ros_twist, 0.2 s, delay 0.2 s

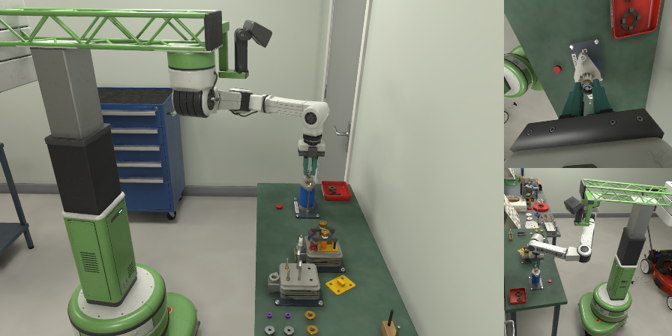R 703 212 171, -1 0 -100, 99 14 -1, 21. Base. Camera 694 -1088 807, -15 89 -44, 99 17 0

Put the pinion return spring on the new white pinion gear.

twist: {linear: {x: 0.001, y: 0.000, z: -0.012}, angular: {x: 0.00, y: 0.00, z: 0.00}}
gripper: {position: 0.000}
cmd_vel: {linear: {x: 0.000, y: 0.000}, angular: {z: 0.00}}
